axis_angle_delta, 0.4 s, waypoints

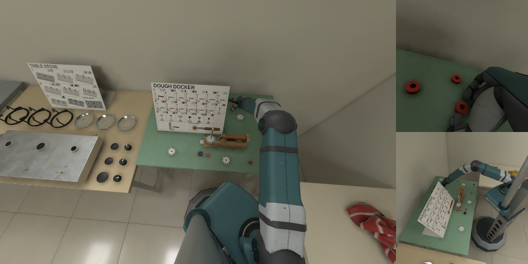R 580 525 -4, -11 31 -95, 94 34 0, 19, tips 17 23 106, 17 71 107, 6 44 74. Base. Head 50 62. Camera -18 222 763, 30 36 -88, 76 -65 0

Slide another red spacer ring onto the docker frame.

position: -0.1 0.0 0.0; rotation: 0.29 -0.83 -0.48 0.1; gripper: 1.1; thumb: 0.0 0.5 0.0; index: 0.0 -0.5 0.0; middle: 0.0 0.0 0.0
base: 0.0 0.0 -0.1
